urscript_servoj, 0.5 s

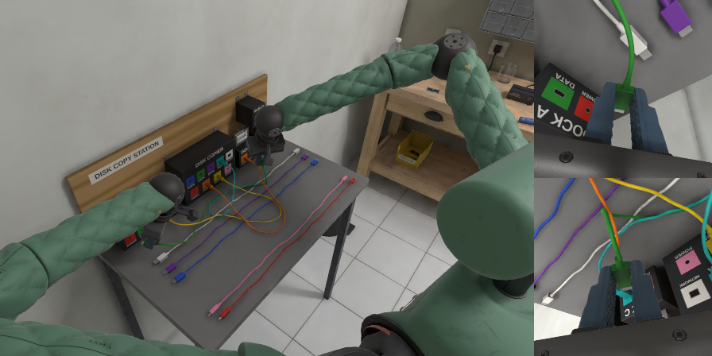R joints 114 26 -119 105 -95 67 -89, 806 -39 130, 34 -7 -94, 21 98 0, 16. L joints 112 59 -121 120 -106 82 -64, 701 369 74, 19 28 -94, -82 57 0, 16. Torso joints 588. Camera -11 442 875, 64 -40 -65, -50 -86 3
servoj([1.9913, 0.4611, -2.0732, 1.8379, -1.6553, 1.1710, -1.5607]) # right
rq_move(219) # right
servoj([1.9469, 1.0373, -2.1114, 2.0938, -1.8418, 1.4362, -1.1086]) # left
rq_move(219) # left
set_torso([0.588])

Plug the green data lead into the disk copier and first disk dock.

servoj([1.9505, 0.3383, -2.0008, 1.7758, -1.6299, 1.0980, -1.8424]) # right
rq_move(255) # right
servoj([1.9583, 1.0490, -2.1333, 2.1123, -1.8938, 1.3100, -1.4334]) # left
rq_move(255) # left
